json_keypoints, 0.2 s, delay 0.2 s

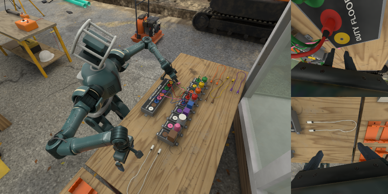R 397 -443 236, 0 0 -100, 0 -100 0, 110. L 494 368 66, 41 32 -86, -59 80 1, 30. Base. Camera 607 -686 988, -24 63 -74, 95 31 -4
{"right": {"points": [396.2, -443.0, 355.5, 396.6, -377.8, 235.6, 396.6, -507.8, 235.4]}, "left": {"points": [444.9, 330.2, 168.3, 479.3, 388.2, 66.0, 508.8, 348.3, 65.3]}, "base": [0.0, 0.0, 0.000]}

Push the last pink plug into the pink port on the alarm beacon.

{"right": {"points": [398.9, -442.1, 355.2, 399.0, -377.1, 235.2, 399.0, -507.1, 235.2]}, "left": {"points": [446.9, 330.7, 165.1, 480.8, 389.5, 62.9, 511.2, 348.6, 62.2]}, "base": [-0.1, -0.1, -0.001]}
